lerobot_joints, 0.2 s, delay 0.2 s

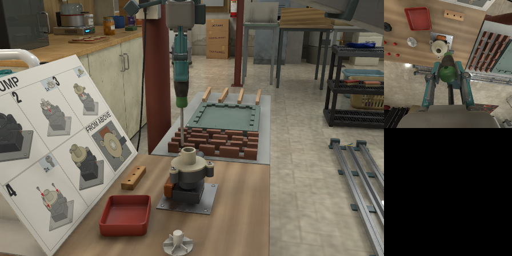R joints -23 106 224 222 0 -106 -169, 849 346 263, 0 0 -100, 22 -98 0, 32. Torso joints 514. Base. Camera 678 1035 407, 20 -92 -35, -98 -21 0
{"j1.pos": -23.5, "j2.pos": 105.8, "j3.pos": 223.5, "j4.pos": 221.7, "j5.pos": -0.1, "j6.pos": -105.7, "j7.pos": -169.0, "grip.pos": 34, "t1.pos": 514.4, "forward.pos": 0.0, "left.pos": 0.0, "turn_left.pos": 0.0}

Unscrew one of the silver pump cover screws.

{"j1.pos": -23.5, "j2.pos": 106.2, "j3.pos": 224.1, "j4.pos": 222.2, "j5.pos": -0.1, "j6.pos": -106.1, "j7.pos": -161.8, "grip.pos": 0, "t1.pos": 514.3, "forward.pos": 0.0, "left.pos": -0.2, "turn_left.pos": 0.0}
